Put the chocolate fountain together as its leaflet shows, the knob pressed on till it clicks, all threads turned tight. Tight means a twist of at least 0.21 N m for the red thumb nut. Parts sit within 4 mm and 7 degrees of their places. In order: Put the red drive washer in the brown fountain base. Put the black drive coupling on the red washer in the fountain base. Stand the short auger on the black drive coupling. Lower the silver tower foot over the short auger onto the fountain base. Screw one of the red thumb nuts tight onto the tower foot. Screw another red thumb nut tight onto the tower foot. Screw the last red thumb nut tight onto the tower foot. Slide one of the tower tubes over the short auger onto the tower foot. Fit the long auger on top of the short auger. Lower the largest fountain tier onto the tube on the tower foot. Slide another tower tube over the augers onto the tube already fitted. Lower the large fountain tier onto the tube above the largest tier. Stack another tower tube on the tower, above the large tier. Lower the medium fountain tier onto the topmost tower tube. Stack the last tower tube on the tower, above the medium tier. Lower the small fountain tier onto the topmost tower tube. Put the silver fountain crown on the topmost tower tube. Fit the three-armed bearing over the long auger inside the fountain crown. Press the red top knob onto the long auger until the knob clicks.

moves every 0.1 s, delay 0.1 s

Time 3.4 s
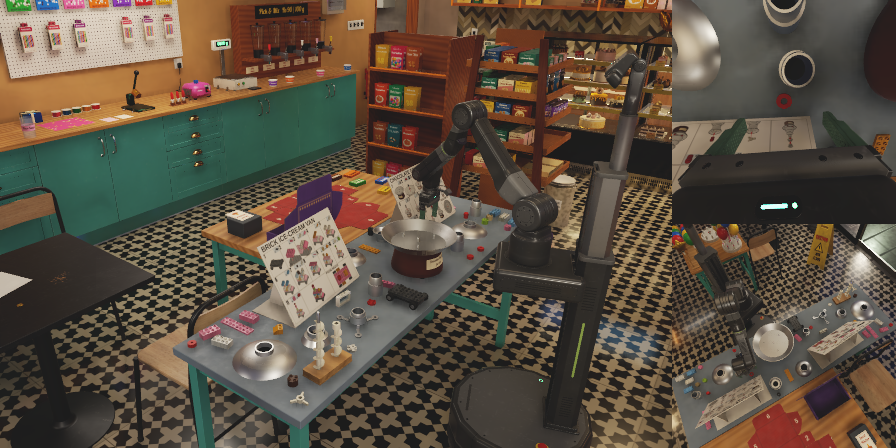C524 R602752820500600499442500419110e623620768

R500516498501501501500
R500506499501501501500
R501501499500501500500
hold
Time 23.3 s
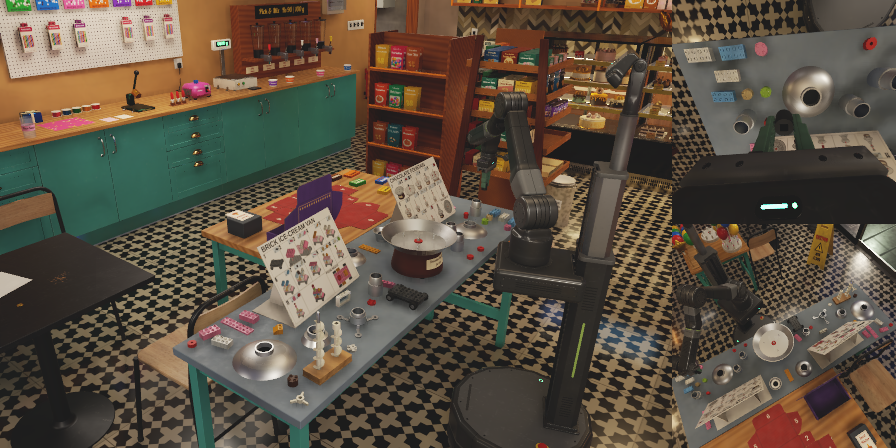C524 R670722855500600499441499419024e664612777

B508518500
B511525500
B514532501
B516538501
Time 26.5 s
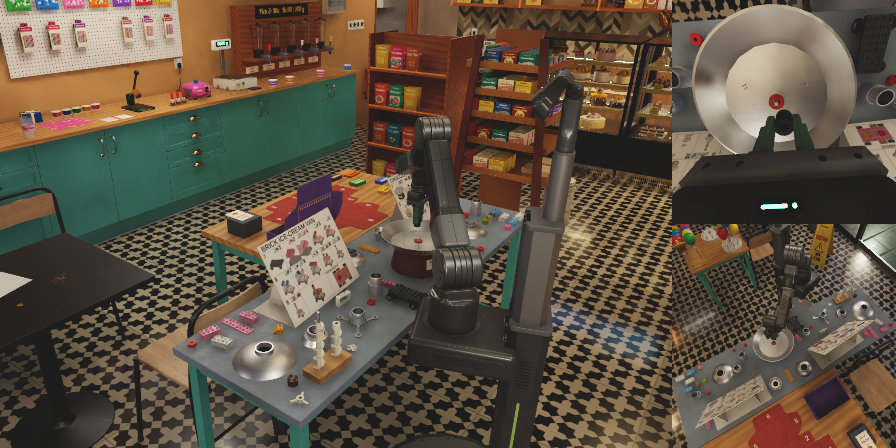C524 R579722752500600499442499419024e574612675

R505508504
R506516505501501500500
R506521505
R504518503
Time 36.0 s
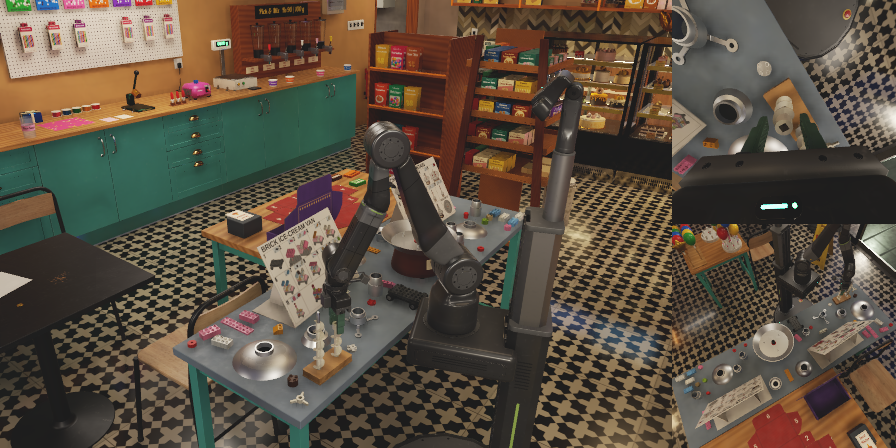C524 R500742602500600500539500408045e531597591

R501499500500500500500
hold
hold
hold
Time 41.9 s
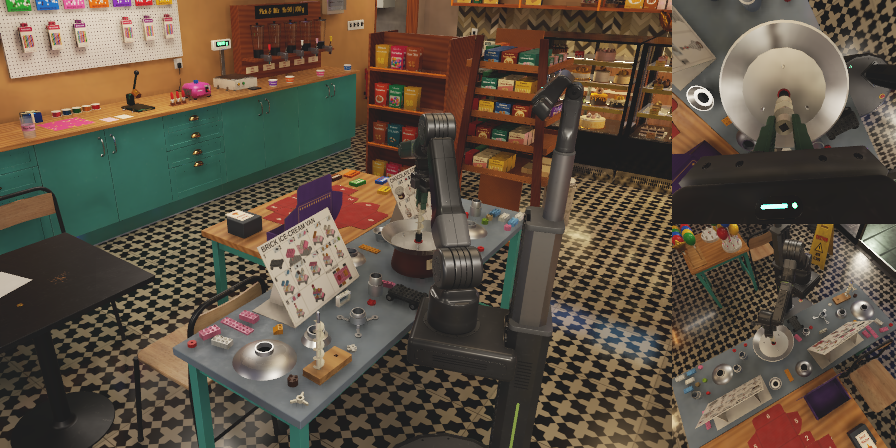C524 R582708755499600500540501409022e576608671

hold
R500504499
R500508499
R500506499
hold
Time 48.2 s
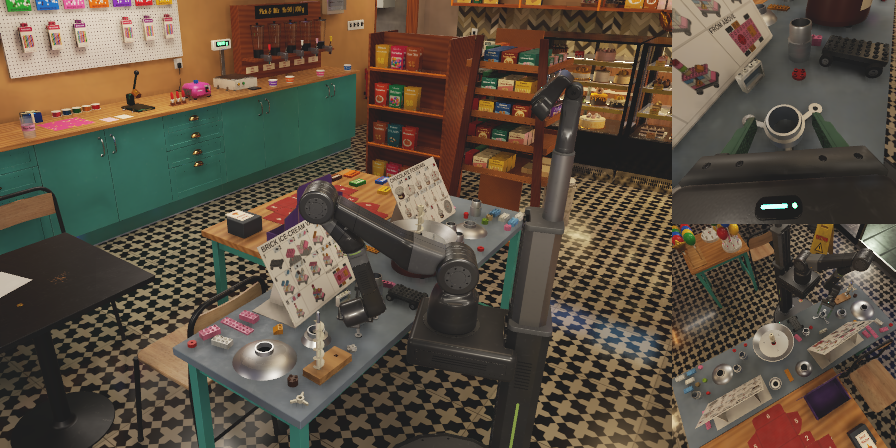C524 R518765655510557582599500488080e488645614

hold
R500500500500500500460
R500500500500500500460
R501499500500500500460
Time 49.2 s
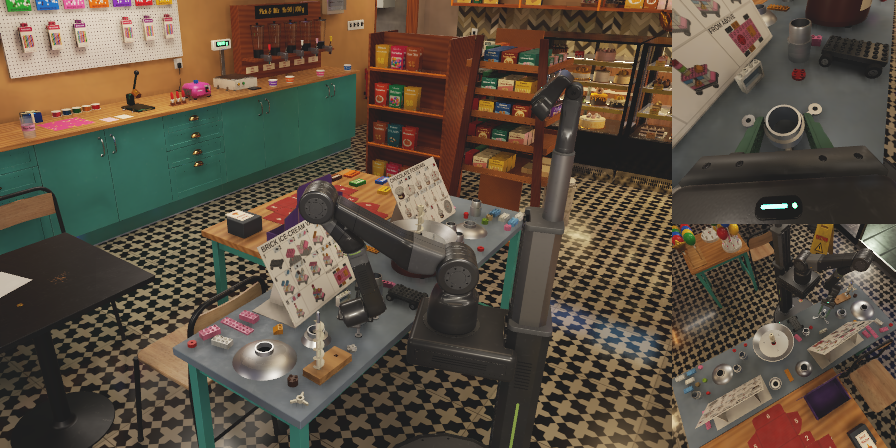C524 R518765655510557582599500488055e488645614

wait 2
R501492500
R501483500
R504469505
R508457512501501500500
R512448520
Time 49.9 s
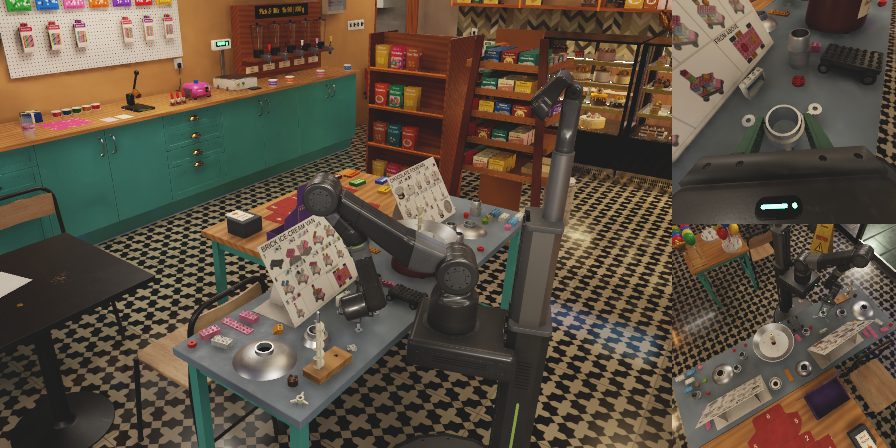C524 R519755656510557581599500488055e496631616

R516445526501501500500
R519445530501501500500
R521447532501501500500
R523450534501501500500
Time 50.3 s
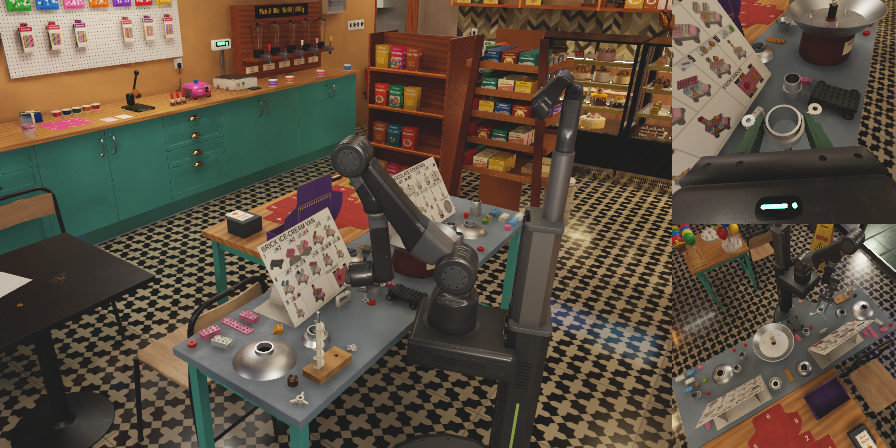C524 R526732668511557582599500486055e523605626

R525452536501501500500
R527454538501501500500
R528457540501501500500
R528460542501501500500
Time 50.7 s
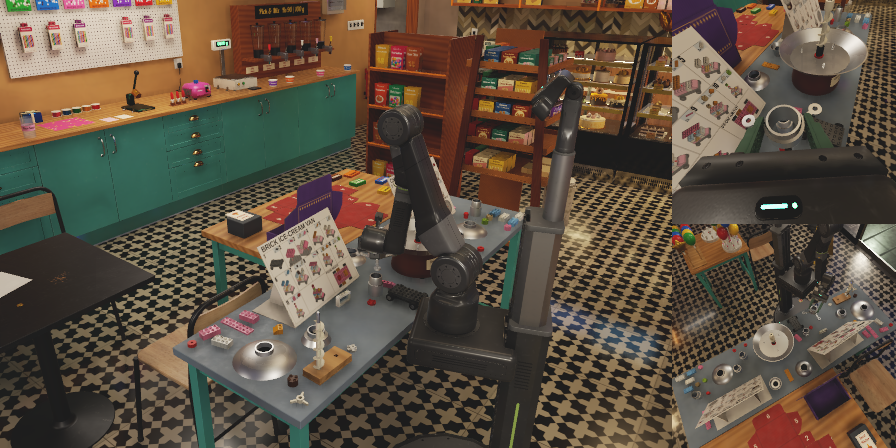C524 R536713683512557582599500485055e548592628

R529463543501502500500
R531467545
R532470547501501500500
R532474549501502500500
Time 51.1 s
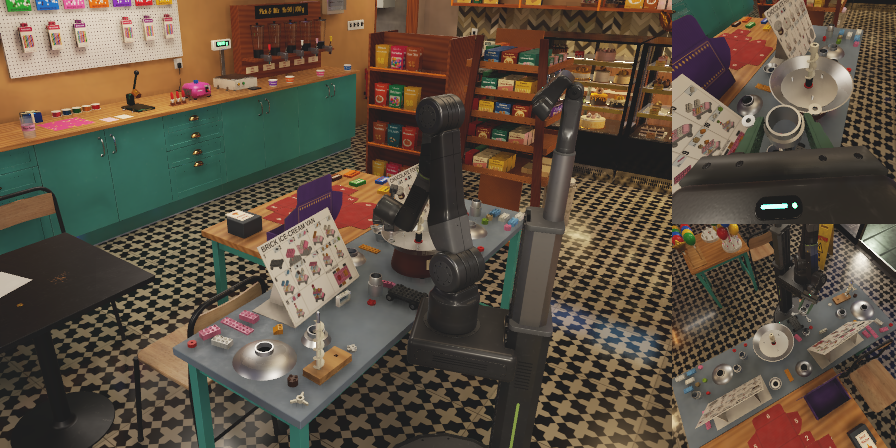C524 R552696705514556582599500483055e574584622

R532478550
R532484552500502500500
R533489553500502500500
R531495555500503500500
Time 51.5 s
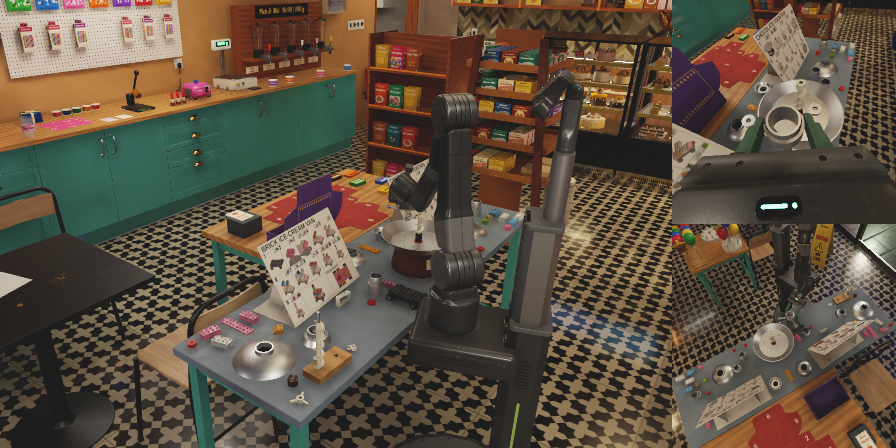C524 R567687727516556581598500480055e580585627

R529500555500503500500
R524507550500503500500
R519512543500503501500
R511512530500503501500
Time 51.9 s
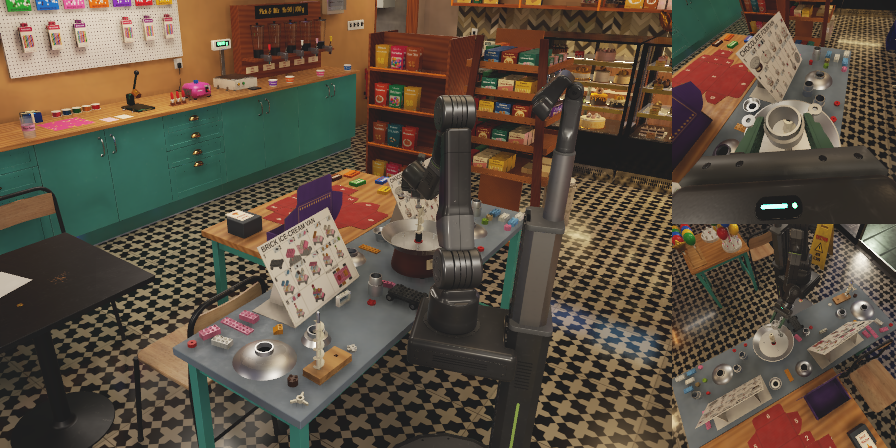C524 R579687748520556580597499477055e582589639

R505509517
R500504507
hold
hold
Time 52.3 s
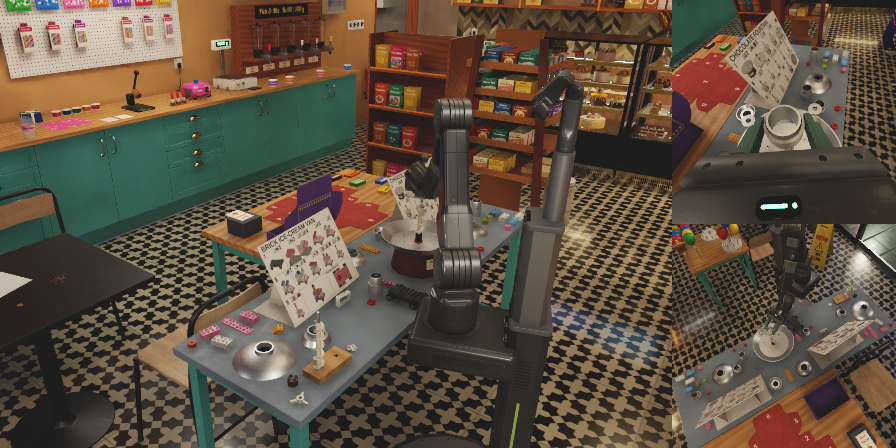C524 R583691757521557580597500474055e583593648

hold
hold
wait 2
R499499498
hold
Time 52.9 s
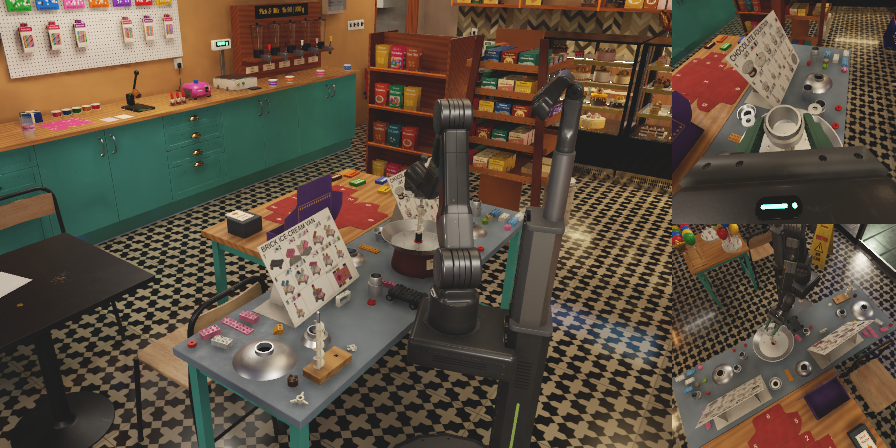C524 R582692757521557580597500474055e583593648

hold
R499499499
hold
R500502499
R500508498500501499500
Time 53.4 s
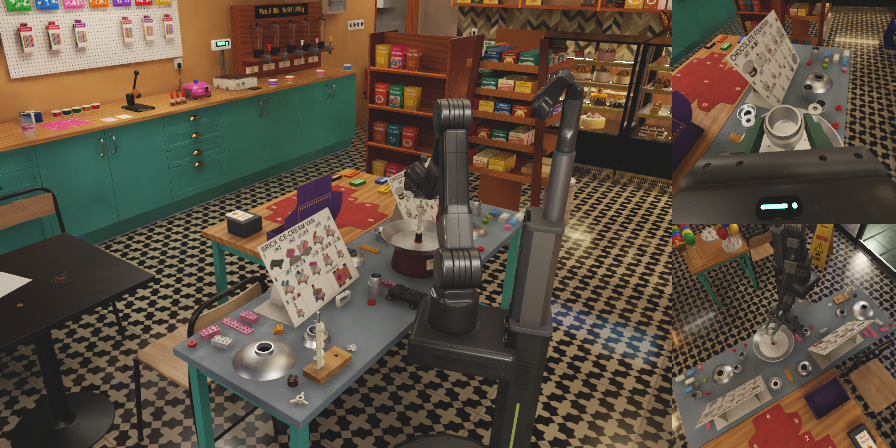C524 R582692757521557580597500474055e583593649

R500516498
R499522498
R500528499
R500533499
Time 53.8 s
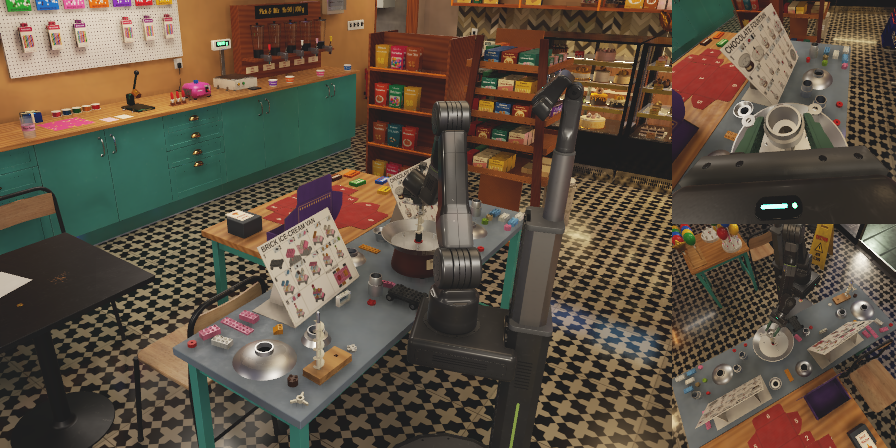C524 R582702757523556579596499473055e583597656

R500537499
R500540498
R500540498
R500537499
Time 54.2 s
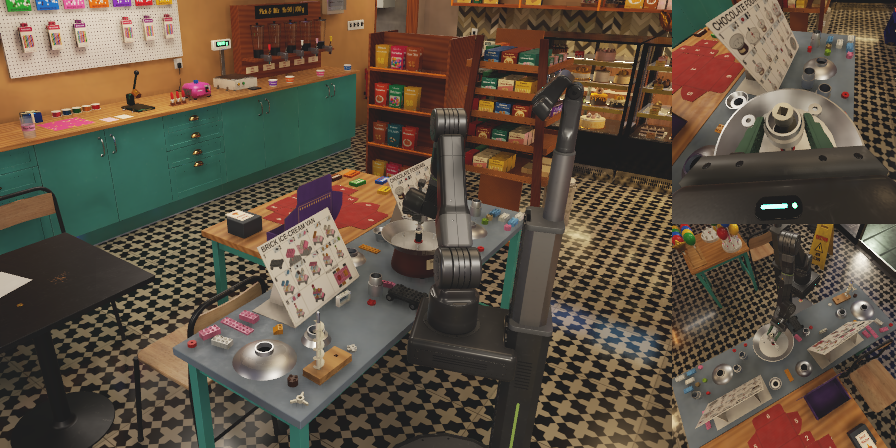C524 R582720757522556579596499473055e584606669

R500530499
R500521499
R500511499
hold
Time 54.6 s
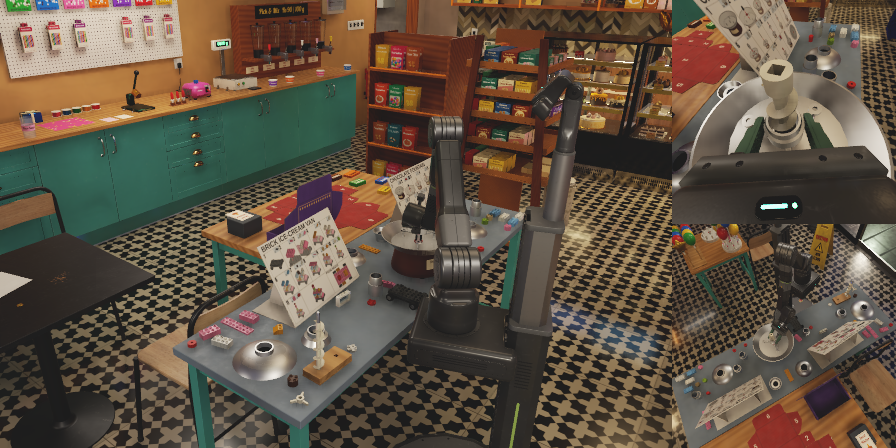C524 R582730757522557579596499473055e584612676

hold
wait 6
R500501498
R500504498500500501500
R500505498
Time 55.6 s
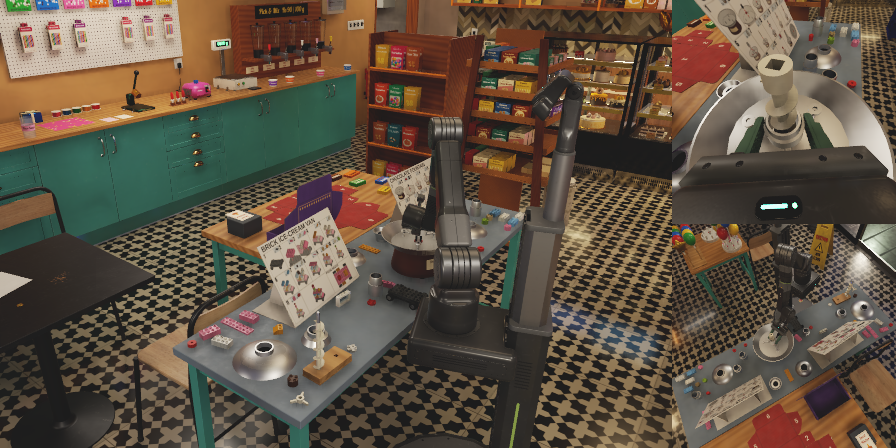C524 R582731757522557579596500473055e584613677

R500505499
hold
hold
hold
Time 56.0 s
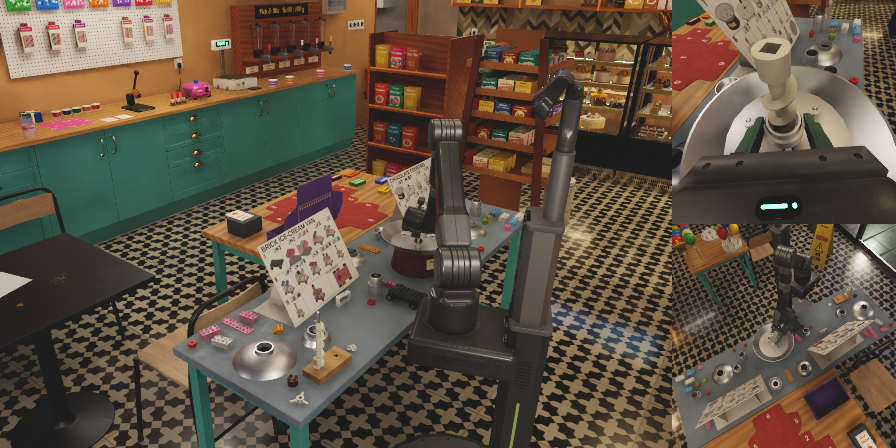C524 R582733757522557579596500473055e584615678

hold
R500502499
R500506499
R500508499
R499507499
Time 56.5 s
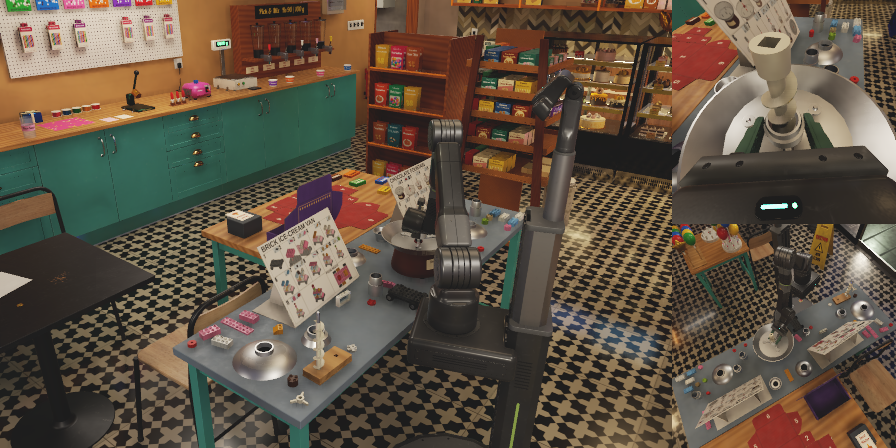C524 R582734757522557579596500473055e584616679

R499503499
R500500498
hold
hold
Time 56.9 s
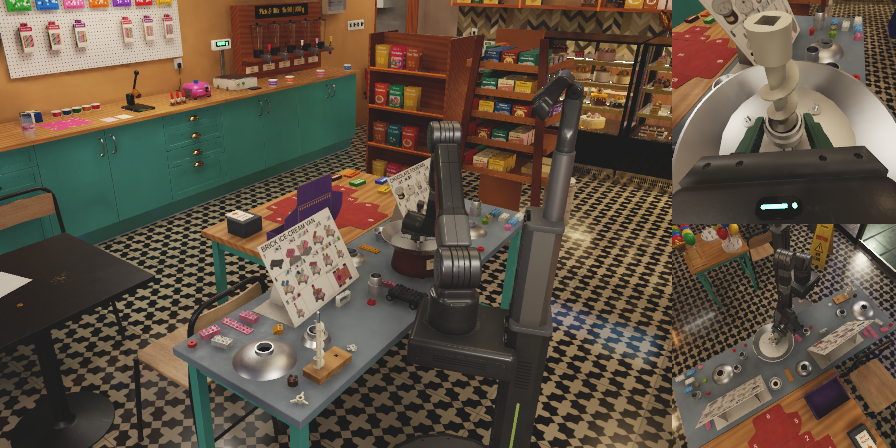C524 R582736757522557579596500473055e584617681

R500500499500500500517
hold
hold
hold
hold
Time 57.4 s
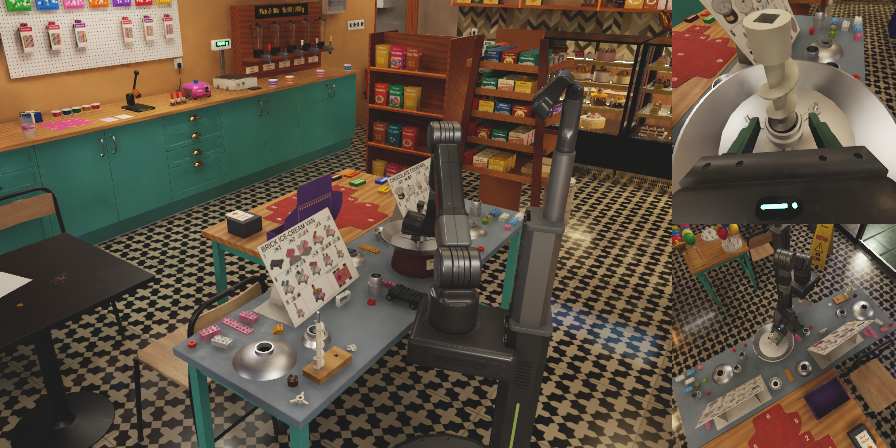C524 R582736757522557579596500473072e584617681

hold
R498496494
R496492487
R494486476
R491482466500499500476
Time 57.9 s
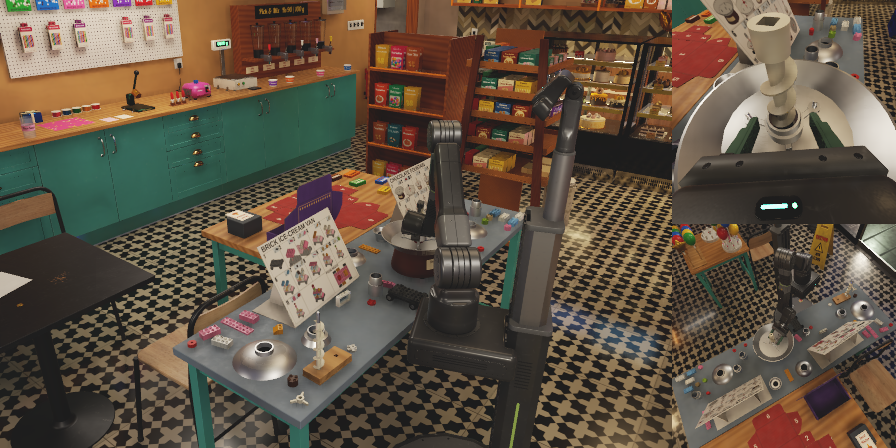C524 R581735754522557579596500473072e584615679

R484477458500498501500
R476475454499497501500
R467477455498495500500
R460481458497494500500
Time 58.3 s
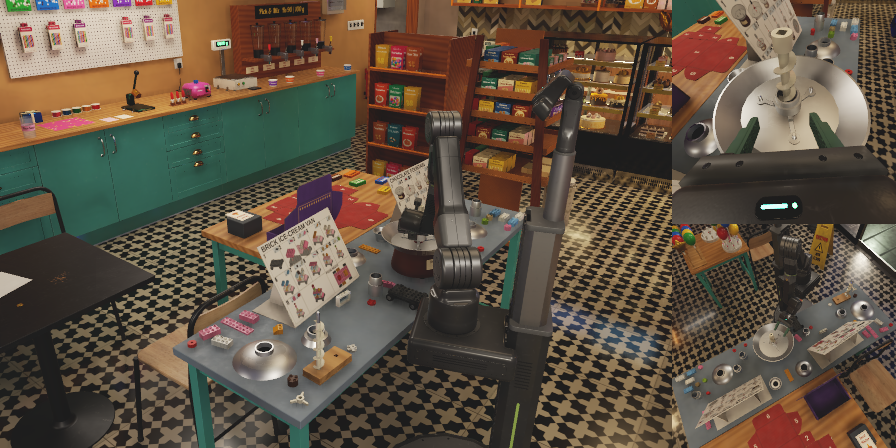C524 R574725737519557580597501476064e580605667

R456485459496493501500
R454488459496493501500
R454490459497494500500
R453492459498494500500
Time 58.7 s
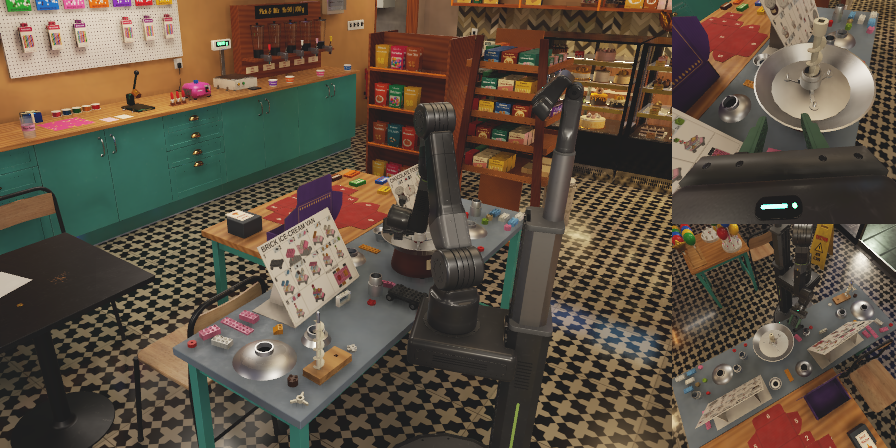C524 R555718719511562578599500486048e569596652

R452494459498494500500
R452496460497495500500
R453498460497495500500
R452498461498495501500
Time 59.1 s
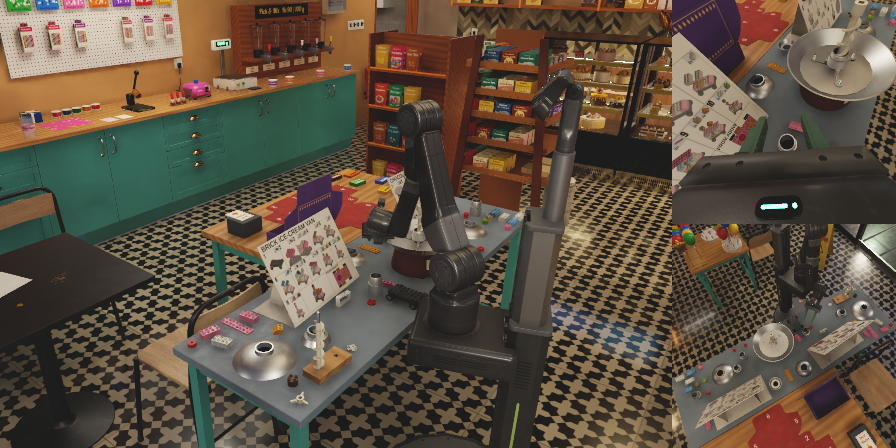C524 R534716702505565576600500494048e557593639

R452499461498495501500
R451501461498496500500
R451503462498496500500
R451504462498495500500
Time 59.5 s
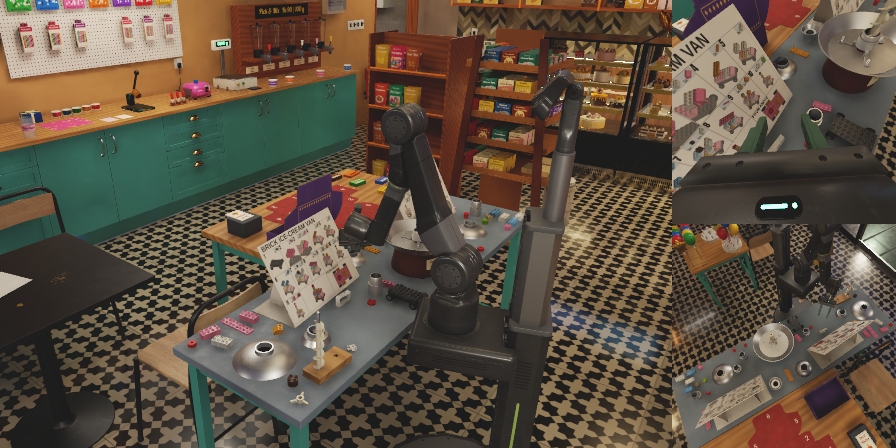C524 R509716683498567574600500502048e541594623

R452505463498495500500
R451506463498496500500
R450507464498496500500
R450508465498496500500
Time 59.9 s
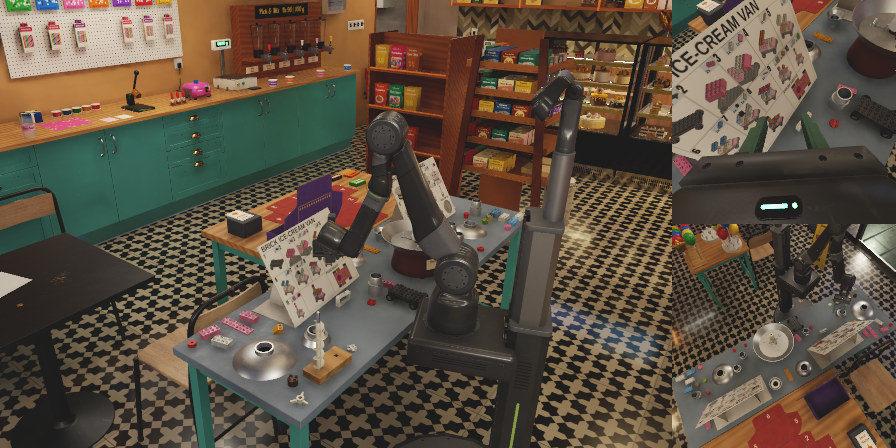C524 R487719666494569572600500509048e529598612

R451510466498496500500
R451511466498496500500
R450511467498495500500
R450512468498495500500
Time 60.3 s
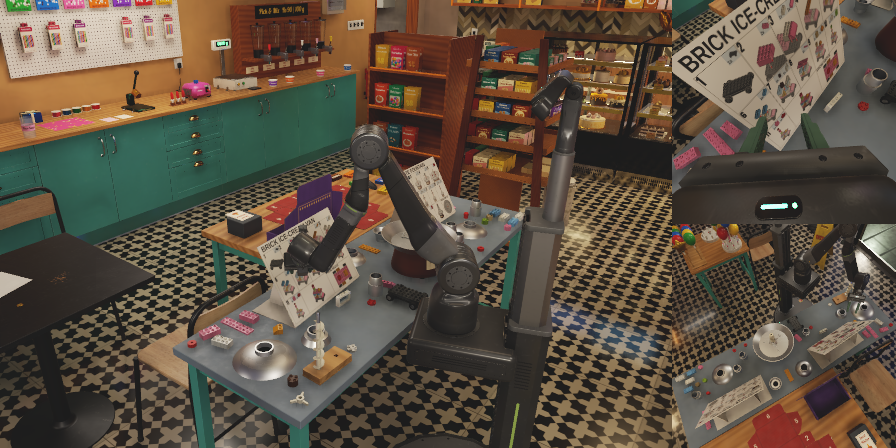C524 R465723651490571570599500514048e517606602

R450514469498496500500
R450516469498496500500
R450517470498495501500
R450518472498495501500
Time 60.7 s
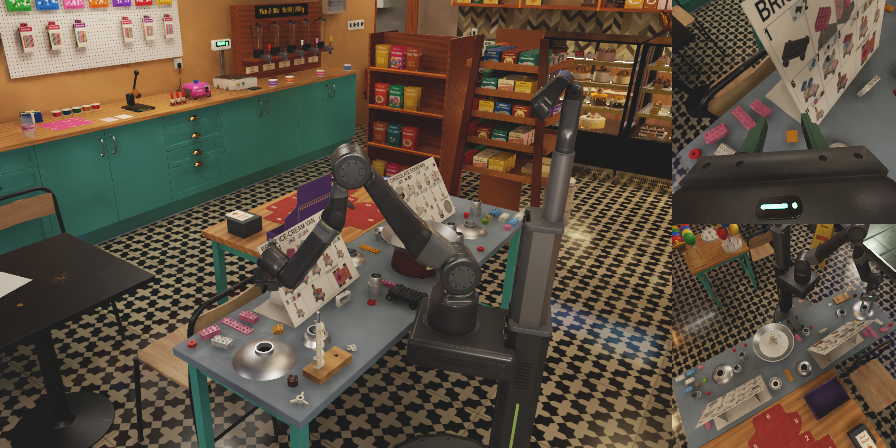C524 R445729639487573567598500520048e508615596

R450520474498495500500
R449522475498495500500
R450523476498495500500
R450525478498495500500
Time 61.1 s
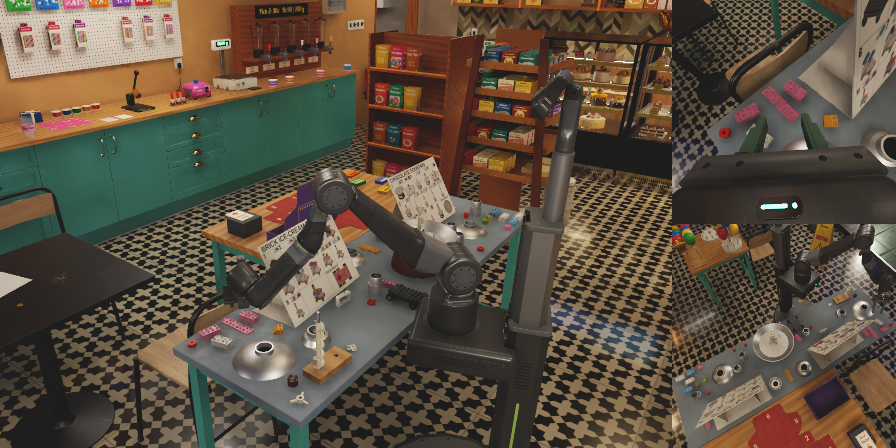C524 R422739627482575564596500527048e496630589

R450527480498495500500
R451528483497494500500
R457526487498495500500
R464523490498496500500
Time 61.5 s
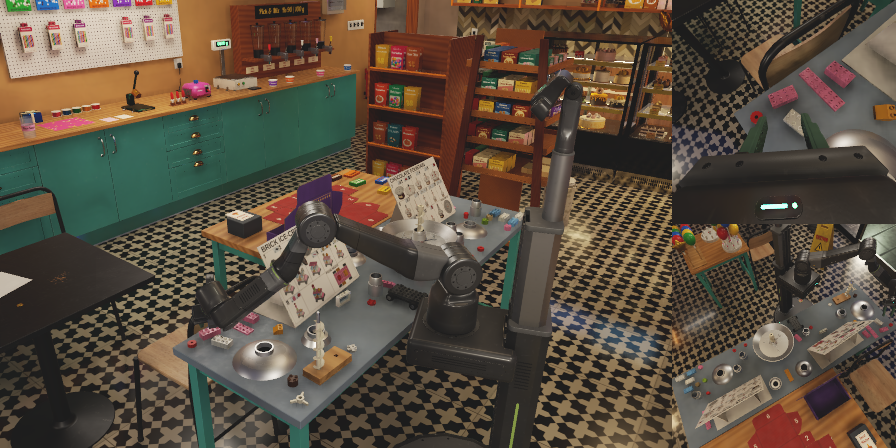C524 R399751618478577560594500534048e486651584

R475517493499496500500
R485509497
R494503499499499501500
hold
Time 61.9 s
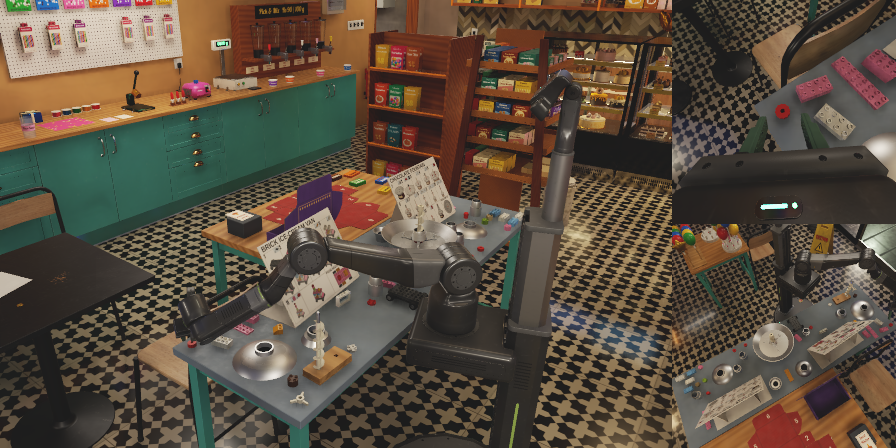C524 R386759615476578557592500539048e481669583

hold
hold
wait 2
R502498501
R502498502
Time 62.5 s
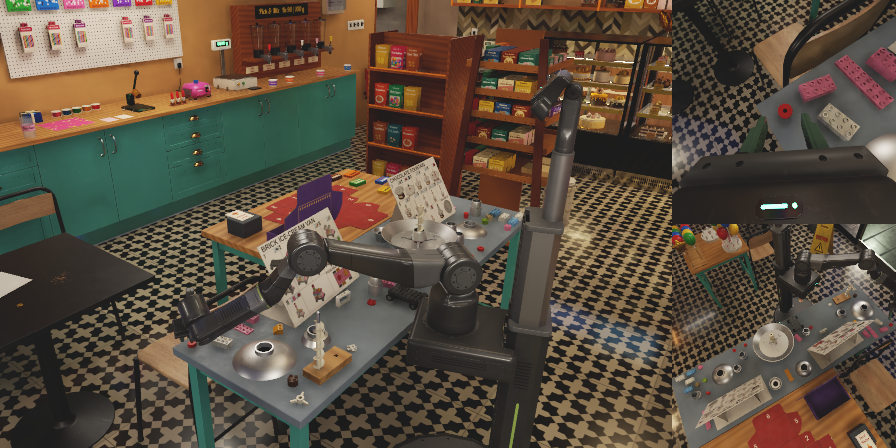C524 R386759615475579557592501539048e481669583

hold
hold
hold
R500504505
R498510510
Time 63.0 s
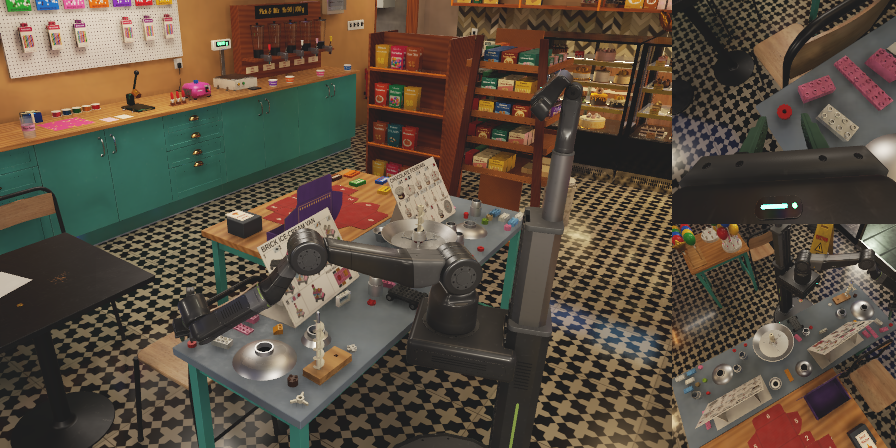C524 R386759615475579557592501539048e481669584

R495518515500500499500
R494522516
R496521512
R499515506
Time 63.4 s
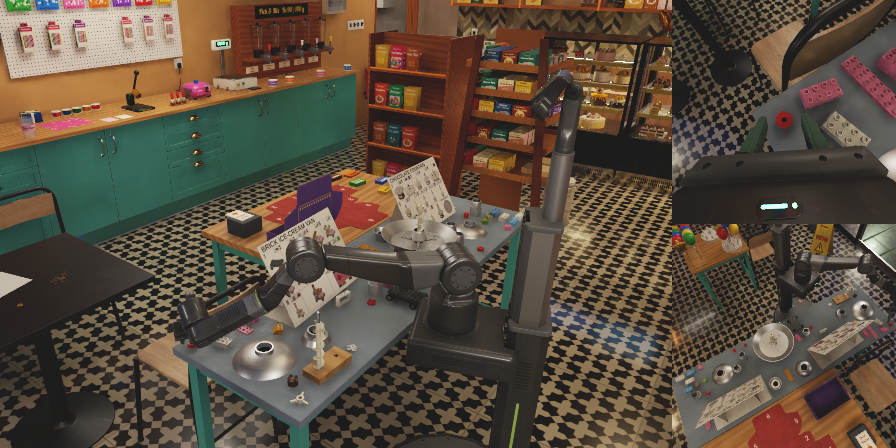C524 R384768621477579557592499539048e479679587

R501507503
hold
R501499501
hold
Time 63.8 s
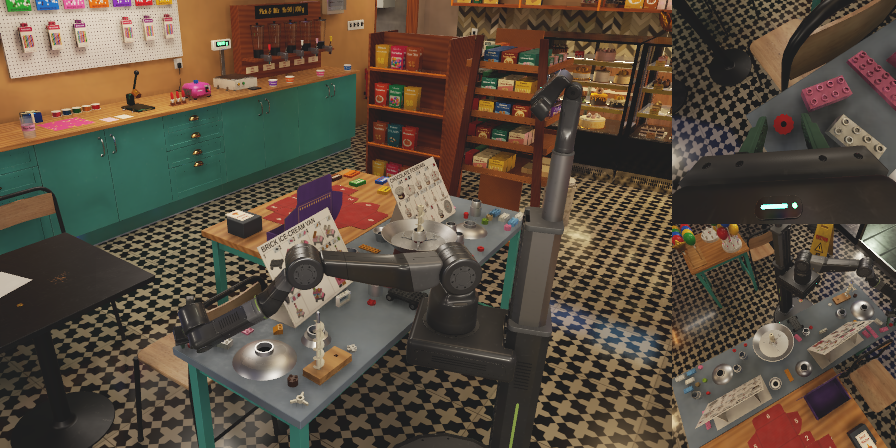C524 R384771622476579557592500539048e478681587

R501499501500500500460
R501499501500500500460
R502499500500500500460
hold
R501498500500500500465
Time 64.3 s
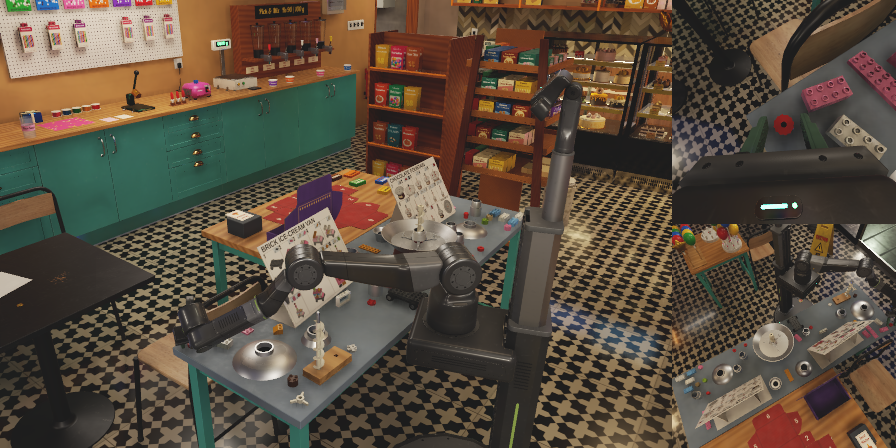C524 R384771622476579557592499539027e478681587

hold
R501499501
hold
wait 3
R501492500
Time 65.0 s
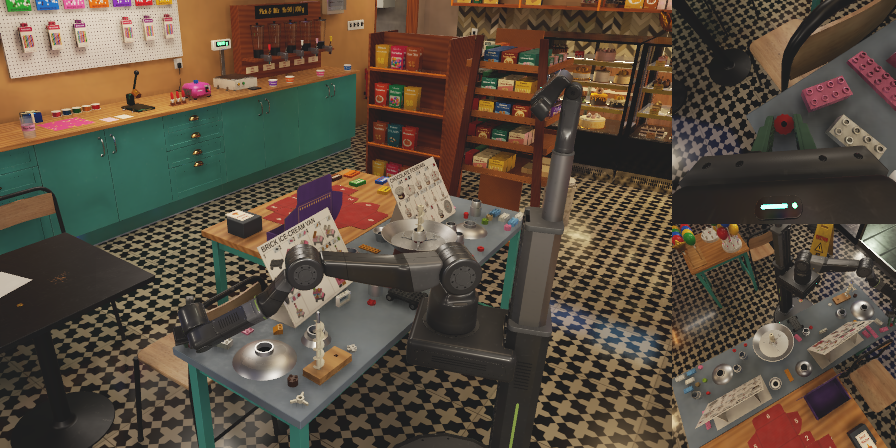C524 R384771622476579557592499539027e478682587

R503483501
R512470502500501500500
R524461505500502500500
R538457507500503500500
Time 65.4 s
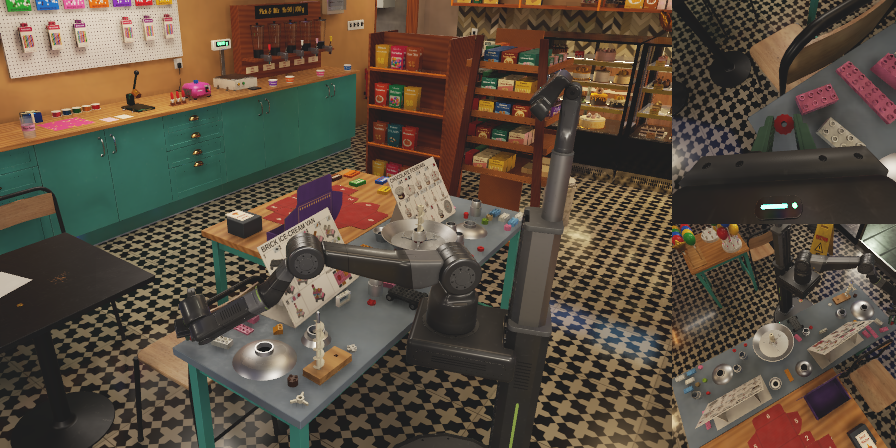C524 R388759623477579557592500538027e481666588

R549460508499503500500
R555464509499503500500
R559469510500503499500
R561474510500503499500
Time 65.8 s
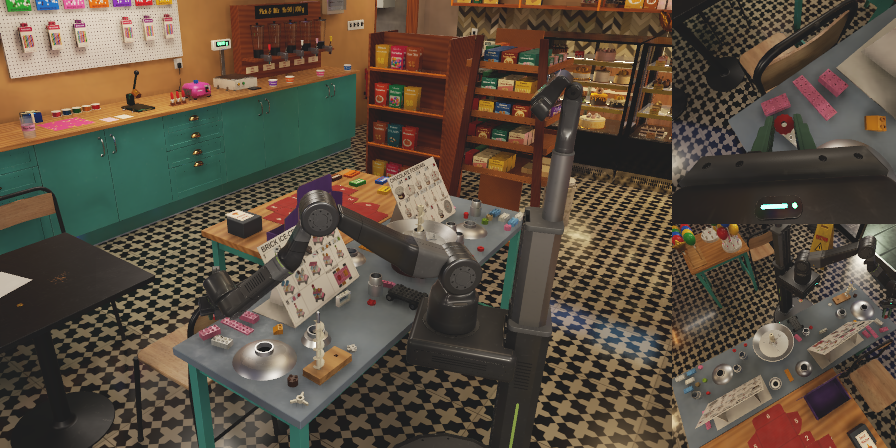C524 R412744626479579558594500534027e492637590

R561477510500503500500
R563480510
R564483510500502499500
R564487511500503499500
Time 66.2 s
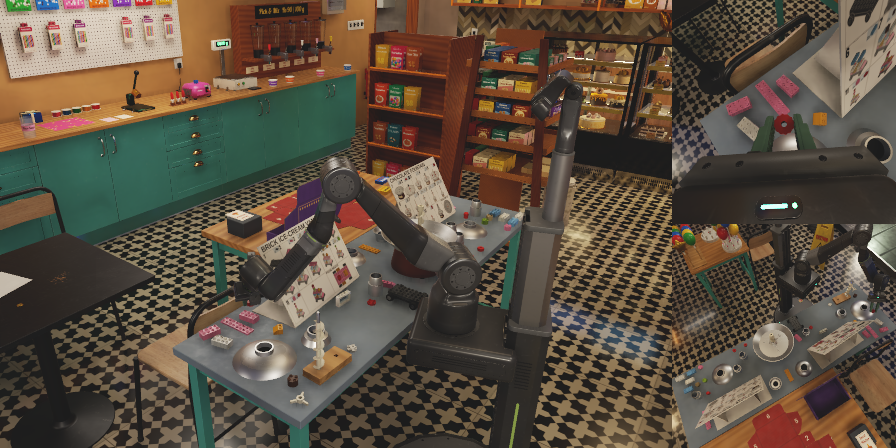C524 R435736630480579558595500532027e503621592

R564491511
R559496510500502500500
R551500509500502500500
R536503507
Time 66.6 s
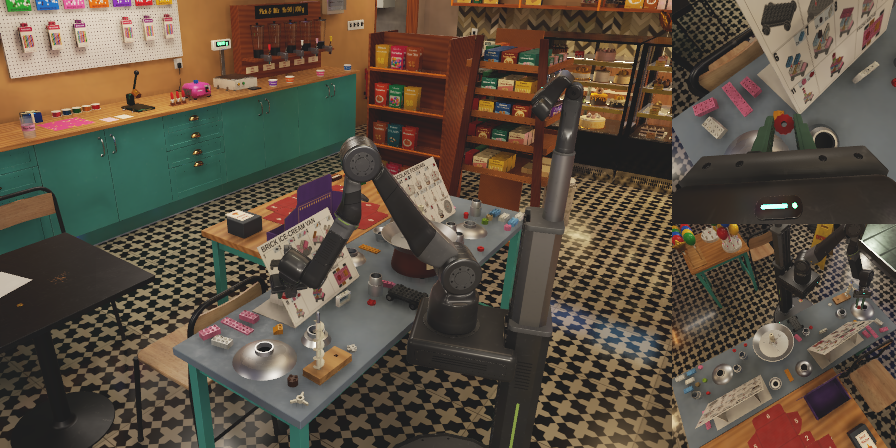C524 R462733634482579559596500529027e515608596

R522503504
R511502502
R504500500500501500500
hold
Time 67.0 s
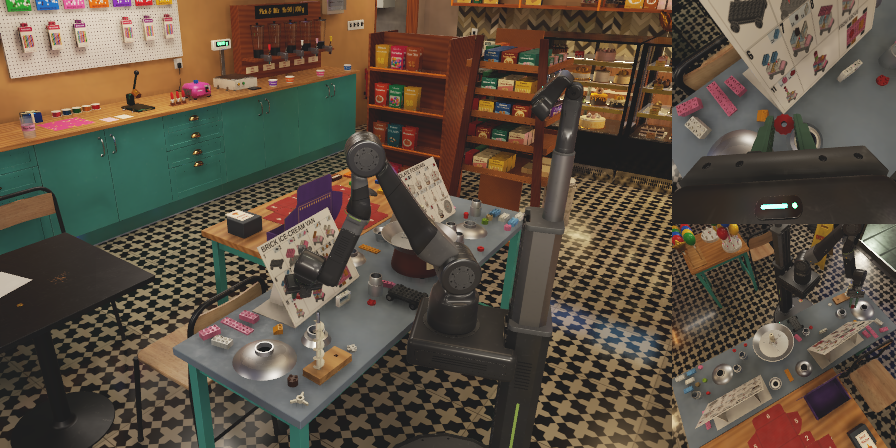C524 R470734635483579559596500528027e518605598

hold
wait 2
B499498500
B497492500
B494483500
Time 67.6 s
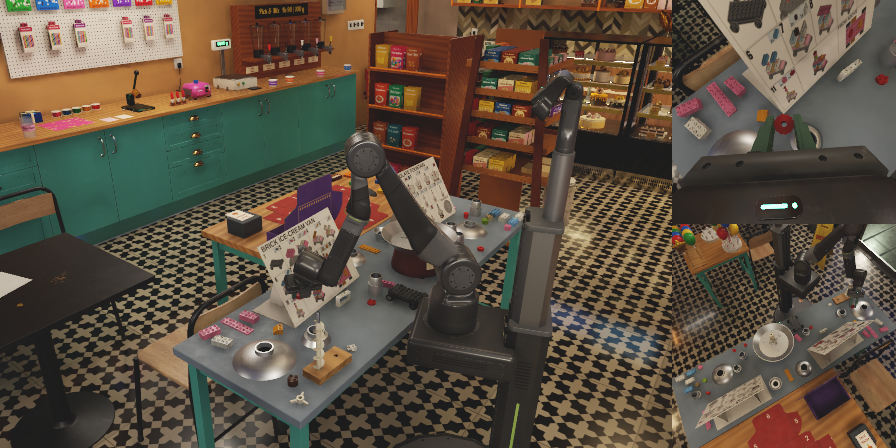C524 R470734635483579559596500527027e519605599

B490473500
B487465500
B484458500
B482452501
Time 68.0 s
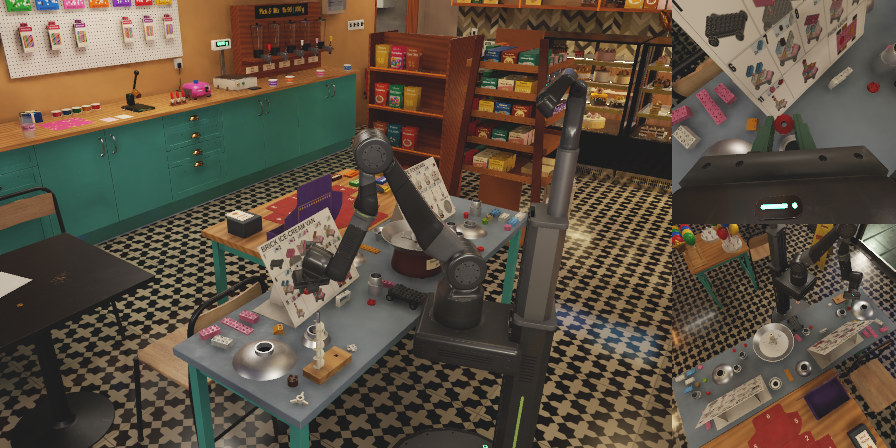C524 R479734646483579559596500527027e529605611

B480446501
B478442500
B477439500
B477437500
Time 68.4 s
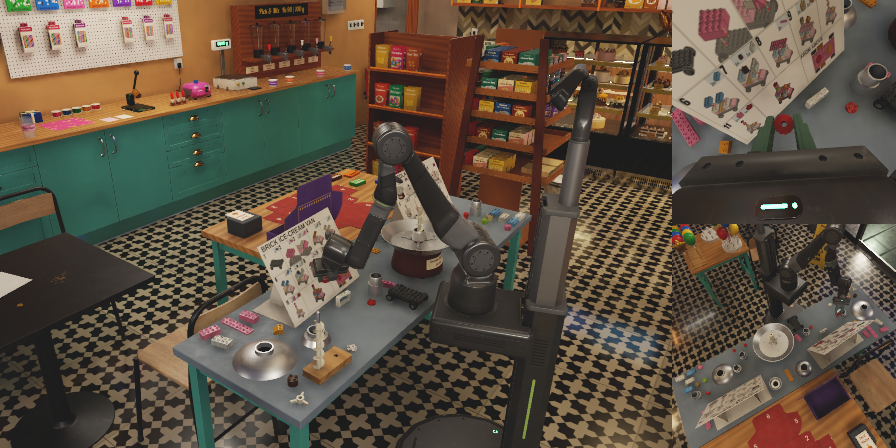C524 R495734667483579559596500528027e545605632

B477437501
B477438501
B478440500
B479444500
